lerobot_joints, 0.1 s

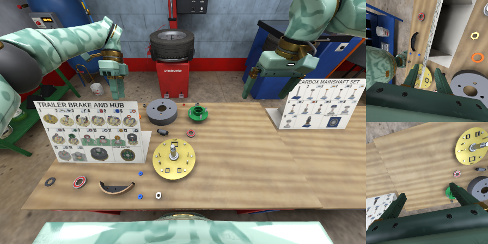R joints 121 52 -102 105 -111 116 -167, 450 -261 344, 0 0 -100, 0 100 0, 110. L joints 105 21 -111 45 -123 150 51, 525 255 282, -50 2 -86, 86 0 -50, 40. Torso joints 375. Base. Head 0 50. Camera 130 -1 588, 64 0 -77, 0 -100 0
{"right_j1.pos": 120.7, "right_j2.pos": 51.7, "right_j3.pos": -101.7, "right_j4.pos": 104.6, "right_j5.pos": -111.4, "right_j6.pos": 115.7, "right_j7.pos": -166.7, "right_grip.pos": 100, "left_j1.pos": 105.4, "left_j2.pos": 21.3, "left_j3.pos": -110.8, "left_j4.pos": 45.0, "left_j5.pos": -122.5, "left_j6.pos": 149.6, "left_j7.pos": 50.8, "left_grip.pos": 36, "t1.pos": 375.3, "forward.pos": 0.0, "left.pos": 0.0, "turn_left.pos": 0.0, "pan.pos": -0.1, "tilt.pos": 50.0}

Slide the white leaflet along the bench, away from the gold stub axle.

{"right_j1.pos": 120.7, "right_j2.pos": 51.8, "right_j3.pos": -101.7, "right_j4.pos": 104.6, "right_j5.pos": -111.4, "right_j6.pos": 115.7, "right_j7.pos": -166.7, "right_grip.pos": 100, "left_j1.pos": 102.2, "left_j2.pos": 25.7, "left_j3.pos": -105.4, "left_j4.pos": 53.3, "left_j5.pos": -122.6, "left_j6.pos": 144.9, "left_j7.pos": 59.6, "left_grip.pos": 36, "t1.pos": 375.3, "forward.pos": 0.2, "left.pos": -0.2, "turn_left.pos": 0.0, "pan.pos": -0.1, "tilt.pos": 50.0}
